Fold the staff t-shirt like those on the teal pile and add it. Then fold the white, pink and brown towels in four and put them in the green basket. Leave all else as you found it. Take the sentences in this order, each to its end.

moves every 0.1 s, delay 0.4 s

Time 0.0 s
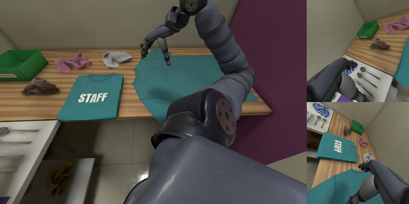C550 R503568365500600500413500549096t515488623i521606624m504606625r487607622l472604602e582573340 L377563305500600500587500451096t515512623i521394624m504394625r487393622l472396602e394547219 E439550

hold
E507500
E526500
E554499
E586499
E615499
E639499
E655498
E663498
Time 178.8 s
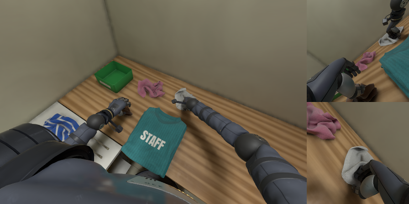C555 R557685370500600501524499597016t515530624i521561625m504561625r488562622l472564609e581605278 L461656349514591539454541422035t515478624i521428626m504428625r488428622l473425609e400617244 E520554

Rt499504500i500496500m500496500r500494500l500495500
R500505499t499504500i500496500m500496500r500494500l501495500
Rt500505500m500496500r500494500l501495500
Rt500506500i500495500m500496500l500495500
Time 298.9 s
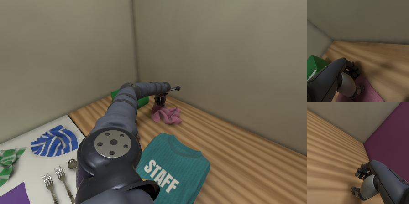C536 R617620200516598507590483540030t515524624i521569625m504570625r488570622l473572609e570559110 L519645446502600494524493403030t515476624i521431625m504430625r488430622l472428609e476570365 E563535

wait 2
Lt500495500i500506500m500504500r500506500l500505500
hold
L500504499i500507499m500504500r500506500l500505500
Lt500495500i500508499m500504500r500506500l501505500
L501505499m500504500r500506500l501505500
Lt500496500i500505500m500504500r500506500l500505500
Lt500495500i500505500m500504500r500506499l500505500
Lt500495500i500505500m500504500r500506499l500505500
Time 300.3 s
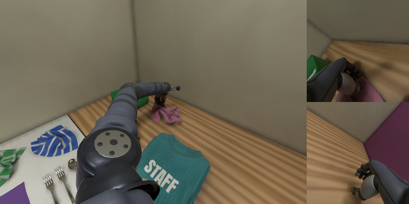C536 R617620200516598507590483540030t515524624i521569625m504570625r488570622l473572609e569559110 L519645446502600493524493403012t515468625i521443625m504440625r488444622l472440609e476570365 E563535

Li500506499m500505500l500505500
Lm500505500l500504500
Lm500505500
Li500502500m500506500
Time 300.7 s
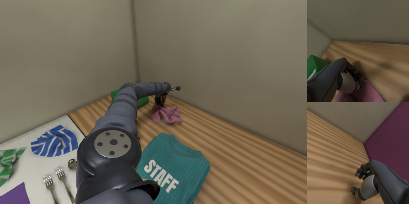C536 R617620200516598507590483540030t515524624i521569625m504570625r488570622l473572609e569559110 L519645446502600493524493403005t514466625i521448626m504444626r488450622l472446609e476571365 E563535

L500505499t502483495i499509497m500504498
Lt504468487i498517492m501507495
Lt506458479i497523488m501509493
hold
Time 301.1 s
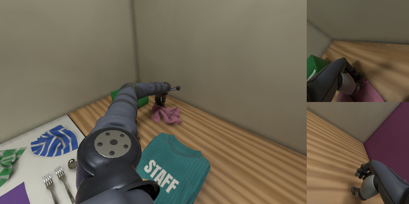C536 R617620200516598507590483540030t515524624i521569625m504570625r488570622l473572609e569559110 L519645446502600493524493403003t515468625i521451625m504450626r488453622l472451609e476571365 E563535

L499506500i498524488
Lt506460479m501511494
Li497525487
L499506501m501512494
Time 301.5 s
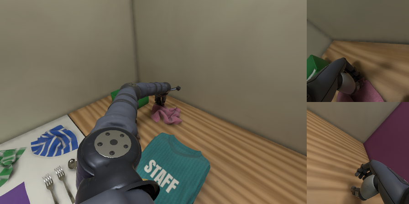C536 R617620200516598507590483540030t515524624i521569625m504570625r488570622l473572609e569559110 L519645446502600493524493403000t514465624i521450626m504450625r488453622l472451609e476571365 E563535

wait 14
L500498500501500499500
L499494498502500497500
L499489496503501495500
L498483495503501494500
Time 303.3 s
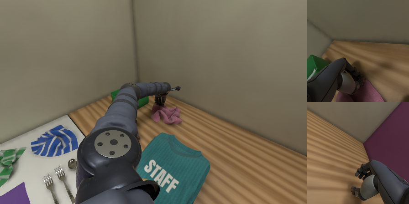C536 R617620200516598507590483540030t515524624i521569625m504570625r488570622l473572609e570559110 L519645446502600493524493403000t515465624i522450626m506450626r488453622l472451609e476571365 E563535

L499479494503501494500t505460479
L499478494504501493500
L499477494504501492500
L499475493504502492500
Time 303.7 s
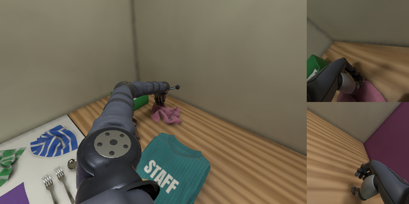C536 R617620200516598506590483540030t515524624i521569625m504570625r488570622l473572609e569559109 L519642444507600496523495403000t515465624i522450626m506450626r488453622l472451609e470569364 E563535

L499473492504502492500
L499471491504502492500
L500469490503503491500
L500469489503503491500
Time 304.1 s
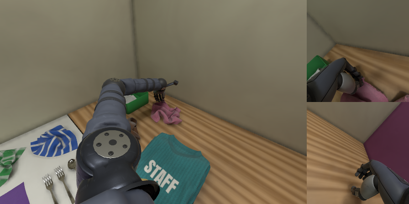C536 R617620200516598506590483540030t515524624i521569625m504570625r488570622l473572609e569559109 L519630442519598503521499402000t515465624i522449626m506450626r488453622l472451609e457563362 E563535

L500468489503503491500
L500468488503504491500
L501466486503504491500
L501466485502504491500
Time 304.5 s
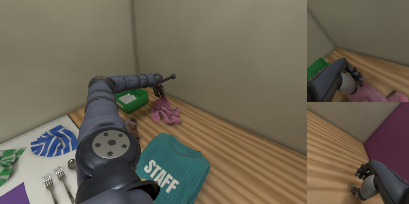C536 R617620200516598506590483540030t515524624i521569625m504570625r488570622l473572609e569559109 L519617438532595507517502401000t515464624i522449626m506450626r488453622l472451609e446559358 E563535

L502465485502504490500
L502465486503504490500e482500489
L503465486503505492500
L504465486503505494500
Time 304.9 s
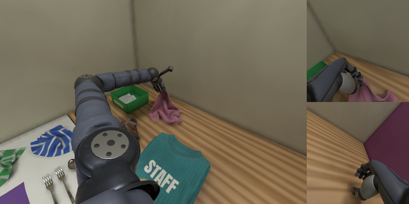C536 R617620200516598506590483540030t515524624i521569625m504570625r488570622l473572609e569559109 L520604433543590509513504401000t515464624i522449626m506450626r488453622l472451609e439557355 E563535

L505465485503506496500
L506465485503507498500
L506466486503507499500
L507466486503507499500
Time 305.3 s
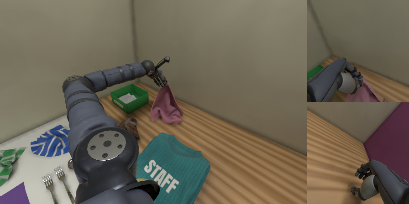C536 R617619200516598506590483540030t515524624i521569625m504570625r488570622l473572609e570559109 L522586426555583510506507400000t515464624i522449626m506450626r488453622l472451609e431556349 E563535

L507467486503506499500
L508469487503506499500
L508471487503506499500
L507472487503506500500
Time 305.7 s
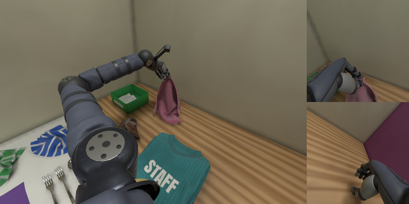C536 R617619200516598506590483540030t515524624i521569625m504570625r488570622l473572609e569559109 L524571420558581508496512401000t515464624i522449626m506450626r488453622l472451609e430556348 E563535

L507473488503505500500
L507475489502504499500
L507478490502504499500
L506480491502504500500
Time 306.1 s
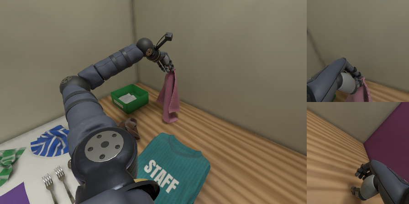C536 R617619200516598506590483540030t515524624i521569625m504570625r488570622l473572609e569559109 L527558414559580507488517402000t516464624i522449626m506450626r488453622l472451609e431556349 E563535

L505482492501504500500
L504485493501503499500
L503492496
L501497498
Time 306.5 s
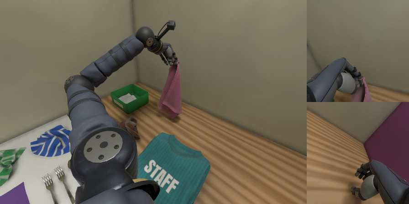C536 R617619200516598506590483540030t515524624i521569625m504570625r488570622l473572609e569559109 L530548410560580506482520404000t516464624i522449626m506450626r488453622l472451609e434556352 E563535

L500500500
hold
hold
hold
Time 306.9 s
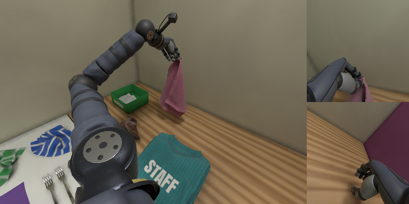C536 R617619200516598507590483540030t515524624i521569625m504570625r488570622l473572609e569559109 L532544408561579505480521404000t516464624i522449626m506450626r488453622l472451609e436556353 E563535

hold
hold
hold
hold
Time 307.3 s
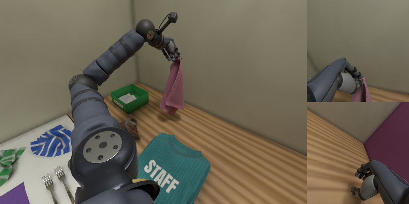C536 R617619200516598507590483540030t515524624i521569625m504570625r488570622l473572609e569559109 L532544408561579505480521404000t516464624i522449626m506450626r488453622l472451609e436556353 E563535

hold
hold
hold
hold
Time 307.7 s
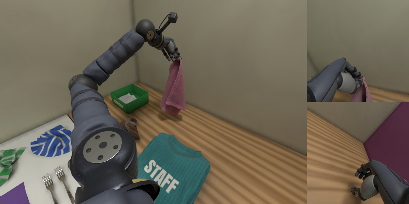C536 R617619200516598507590483540030t515524624i521569625m504570625r488570622l473572609e569559109 L532544408561579505480521404000t516464624i522449626m506450626r488453622l472451609e436556353 E563535

hold
hold
hold
hold
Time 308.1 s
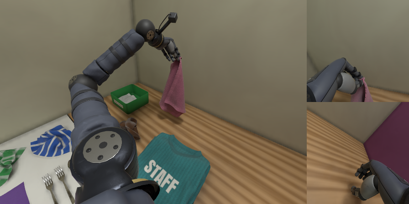C536 R617619200516598507590483540030t515524624i521569625m504570625r488570622l473572609e569559109 L532544408561579505480521404000t516464624i522449626m506450626r488453622l472451609e436556353 E563535

hold
hold
hold
hold
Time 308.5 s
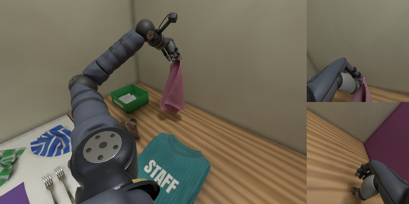C536 R617619200516598507590483540030t515524624i521569625m504570625r488570622l473572609e569559109 L532544408561579505480521404000t516464624i522449626m506450626r488453622l472451609e436556353 E563535

hold
hold
hold
hold
